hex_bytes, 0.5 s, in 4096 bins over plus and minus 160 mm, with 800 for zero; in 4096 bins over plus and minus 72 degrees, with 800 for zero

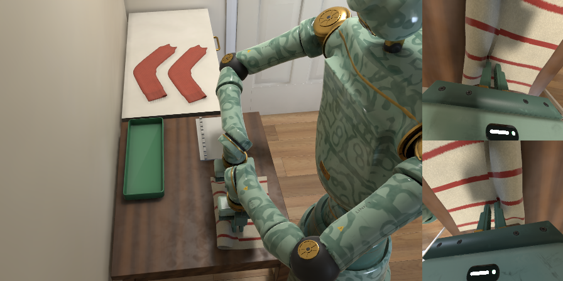R 57 989 759, 1 100 1, -100 1 -6, 9. L 63 990 631, -1 100 1, 100 1 7, 8. Base. Camera 1006, -1 71 70, 100 1 0

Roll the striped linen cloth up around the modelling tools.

7A55B1740800800800D7B79CA537407FC8017FEDE8800800800
